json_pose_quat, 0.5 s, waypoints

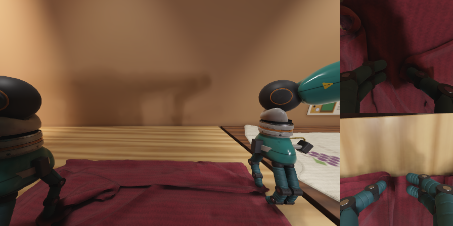R 436 -246 30, -10 0 -99, -99 1 10, 32, tips 0 -25 145, 12 24 147, -12 24 146. L 360 259 33, -10 0 -100, 100 -1 -10, 33, tips 0 26 145, 12 -24 147, -12 -24 147. Base. Head 0 14. Camera 202 0 288, 97 0 -24, 0 -100 0
{"right": {"position": [0.436, -0.246, 0.030], "rotation": [0.037, 0.702, -0.710, -0.034], "gripper": 0.032, "thumb": [0.000, -0.025, 0.145], "index": [0.012, 0.024, 0.147], "middle": [-0.012, 0.024, 0.146]}, "left": {"position": [0.360, 0.259, 0.033], "rotation": [0.033, -0.709, -0.704, 0.036], "gripper": 0.033, "thumb": [0.000, 0.026, 0.145], "index": [0.012, -0.024, 0.147], "middle": [-0.012, -0.024, 0.147]}, "base": [0.000, 0.000, 0.000], "head": [0.001, 0.244]}

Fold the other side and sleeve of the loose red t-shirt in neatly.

{"right": {"position": [0.414, -0.246, 0.030], "rotation": [0.038, 0.702, -0.710, -0.038], "thumb": [0.000, -0.026, 0.145], "index": [0.012, 0.024, 0.146]}, "left": {"position": [0.338, 0.260, 0.034], "rotation": [0.035, -0.709, -0.703, 0.038], "gripper": 0.032}, "head": [0.001, 0.241]}
